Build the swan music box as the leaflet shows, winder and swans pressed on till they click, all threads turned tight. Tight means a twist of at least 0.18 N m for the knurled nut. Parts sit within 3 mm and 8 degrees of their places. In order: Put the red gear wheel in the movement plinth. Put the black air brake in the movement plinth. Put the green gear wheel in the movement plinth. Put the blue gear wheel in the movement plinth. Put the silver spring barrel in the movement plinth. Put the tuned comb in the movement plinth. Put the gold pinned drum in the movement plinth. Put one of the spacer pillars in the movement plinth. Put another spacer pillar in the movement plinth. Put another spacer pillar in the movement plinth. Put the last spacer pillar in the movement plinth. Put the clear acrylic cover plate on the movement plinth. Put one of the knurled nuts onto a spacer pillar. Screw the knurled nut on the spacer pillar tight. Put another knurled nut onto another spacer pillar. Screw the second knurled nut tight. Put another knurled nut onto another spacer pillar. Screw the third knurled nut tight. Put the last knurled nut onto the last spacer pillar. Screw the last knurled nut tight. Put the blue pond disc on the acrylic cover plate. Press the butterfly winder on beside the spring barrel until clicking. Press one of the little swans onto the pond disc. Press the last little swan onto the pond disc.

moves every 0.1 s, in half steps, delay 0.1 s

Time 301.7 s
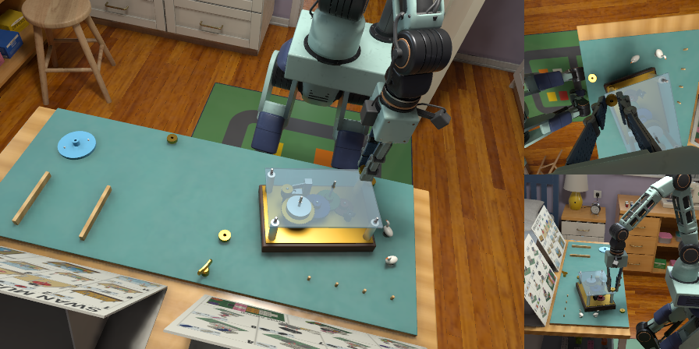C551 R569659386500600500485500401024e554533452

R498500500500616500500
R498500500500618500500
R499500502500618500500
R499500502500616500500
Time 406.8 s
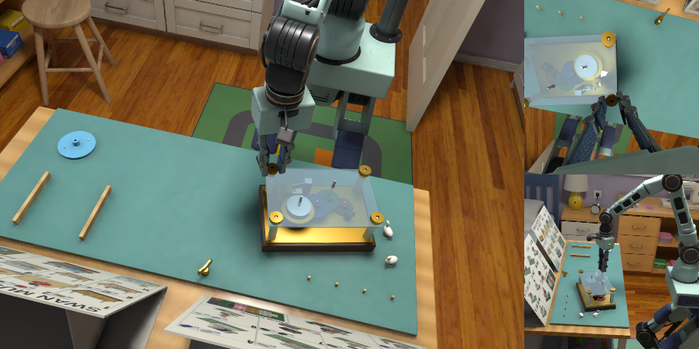C551 R520659384501600500403501474024e547535448

R497502503500620500500
R497502505500618500500
R497502505502620500500
R499502504502620500500
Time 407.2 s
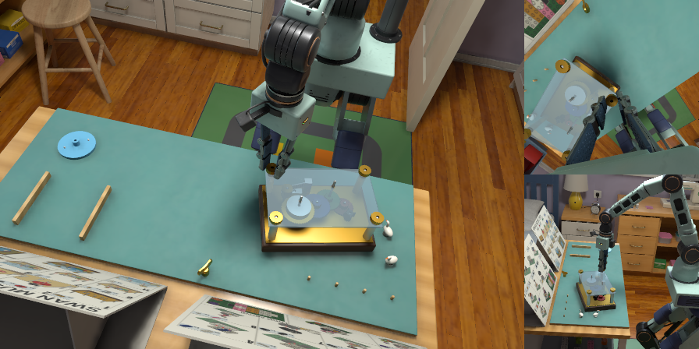C551 R520659384500600500426500567024e551535447

R499502504502620500500
R499502504502620500500
R500502502502620500500
R500502502502618501500
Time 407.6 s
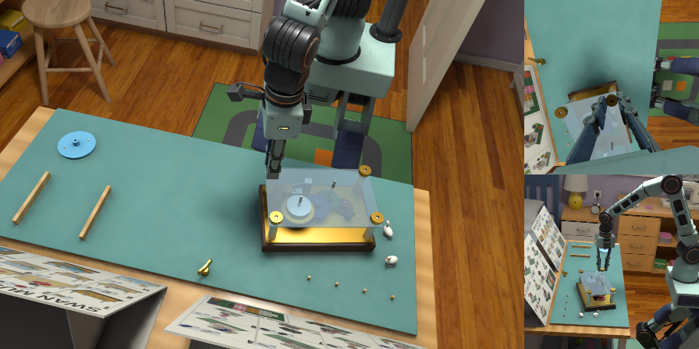C551 R520659384501600500506500600024e554536445

R500502502502620501500e528504487
R500502502502620500500
R500502500502618500500
R500502500502616500500
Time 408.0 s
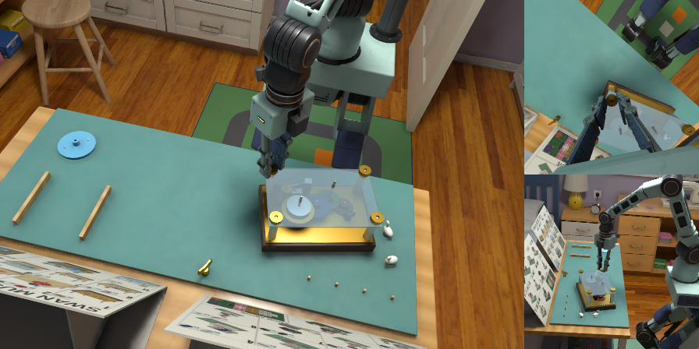C551 R520659384500600500582500557024e559537443

R500502500500618500500
R500502500500618500500
R500502498502610500511
R500502498502564500500
